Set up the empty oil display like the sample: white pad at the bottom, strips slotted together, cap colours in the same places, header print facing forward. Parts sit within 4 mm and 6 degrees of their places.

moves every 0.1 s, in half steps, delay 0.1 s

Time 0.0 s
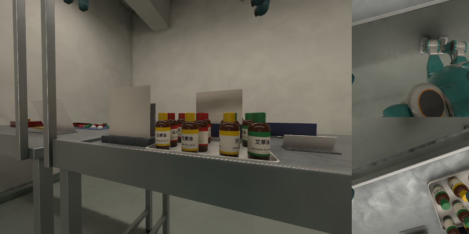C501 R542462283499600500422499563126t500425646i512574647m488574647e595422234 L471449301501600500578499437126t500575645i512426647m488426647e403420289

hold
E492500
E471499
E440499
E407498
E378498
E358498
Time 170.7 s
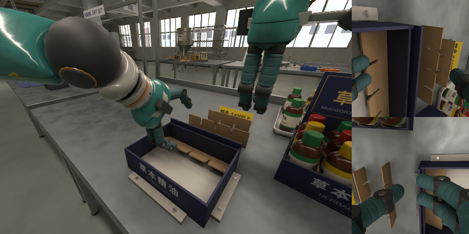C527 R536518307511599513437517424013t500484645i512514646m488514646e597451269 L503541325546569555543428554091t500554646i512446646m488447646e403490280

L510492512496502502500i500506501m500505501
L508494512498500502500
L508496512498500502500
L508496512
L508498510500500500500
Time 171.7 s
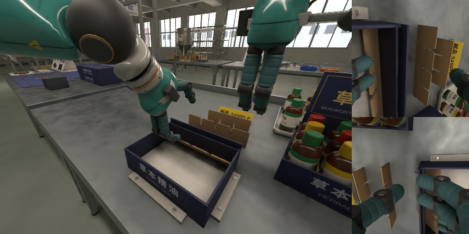C527 R536518307511599513437517424013t500484645i512514646m488514646e597451269 L505538327543574551546433558087t500555646i512450647m488450647e407485284

Li500500501m500498500
Lm500498500
Li500500501m500498500
R496504498504500498500
R486512492508500494500 Li500501500m500499500
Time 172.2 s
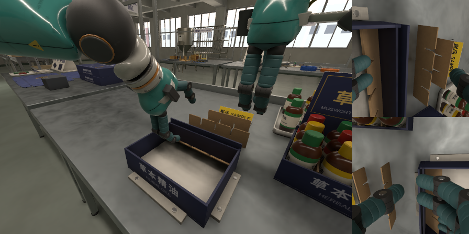C527 R536518307511598513437517424013t500484645i512514646m488514646e597451269 L505538327543574552546433558090t500554646i512447647m488447647e407485284

R476522484514500488500
R468528478520500482500
R464532474524500480500 Li500504501
R460536472526500480500
R460538470528500480500
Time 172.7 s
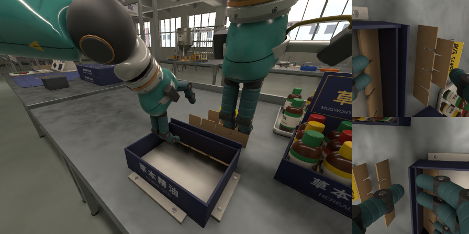C527 R529525302525592529441539429013t500484645i512514646m488514646e588452274 L505538327543574551546433558092t500554646i512445646m488446646e407485284

R462538472526500480500 Li500505501m500502501
R466536478522500482500
R474536488518500486500 Li500506501
R484536500512500490500
R494538510 Lm500502500
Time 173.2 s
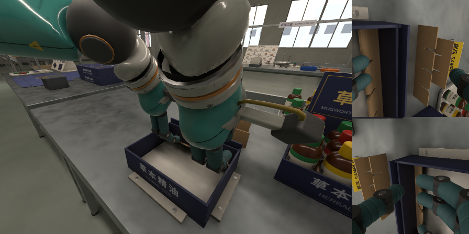C527 R521534297539579548450562439013t500484645i512514646m488514646e566458280 L505538327543574551546433558091t500554646i512446647m488446647e407485284

R498536518 Li500506501
R500536522
R500528518
hold
R500504504
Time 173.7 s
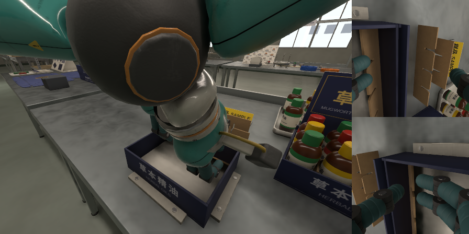C527 R520543301540578548451563440013t500484645i512514646m488514646e563464281 L505538327543574551546433558090t500554646i512447647m488448647e407485284

hold
hold
R502500500
hold
R504508506 Lm500500501
R508516510
